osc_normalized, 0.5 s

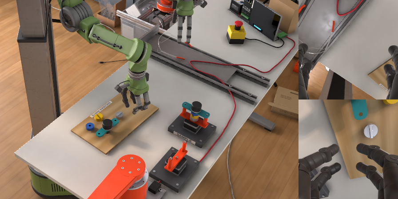R 273 -399 94, 0 0 -100, -55 84 1, 27, tips 18 -22 146, 18 21 147, -18 21 147, -18 -21 147. L 483 -89 227, 0 0 -100, 0 -100 0, 126, tips 18 74 147, 18 -74 147, -18 -74 147, -18 74 147. Base. Camera 135 -1581 1207, 12 73 -67, 99 -10 7

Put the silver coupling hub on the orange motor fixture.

[-0.319, 0.171, -0.161, -0.004, -0.004, 0.394, 0.56, 0.000, 0.000, 0.000, 0.000, 0.000, 0.000, 0.000, 0.000, 0.000, 0.000, 0.000, 0.000, -0.002, 0.002, 0.001, 0.000, 0.000, 0.000, -1.00, 0.000, 0.000, 0.000, 0.000, 0.000, 0.000, 0.000, 0.000, 0.000, 0.000, 0.000, 0.000, 0.000, 0.000, 0.000]
